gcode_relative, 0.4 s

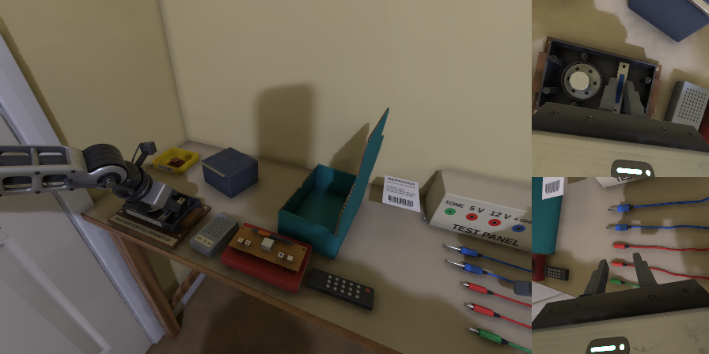R 479 -246 84, 43 42 -80, 34 -90 -28, 42. L 418 441 33, 51 2 -86, 4 -100 0, 15. Base. Head 26 36. Camera 119 39 445, 73 36 -59, 44 -90 0

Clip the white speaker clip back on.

T2 G91 G1 X-1.3 Y38.2 Z30.1 A0.0 B0.0 C-0.5 S0.0
